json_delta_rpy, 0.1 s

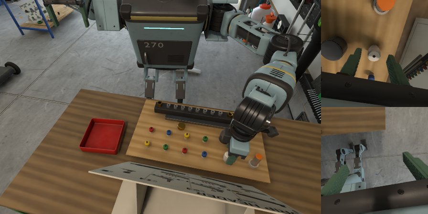R 253 -350 324, 0 0 -100, 0 -100 0, 110. L 622 250 58, 0 0 -100, 98 -21 0, 52. Base. Camera 942 42 629, -67 -5 -74, -7 100 -1

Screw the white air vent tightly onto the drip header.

{"left": {"position": {"x": 0.0, "y": 0.2, "z": -3.1}}}
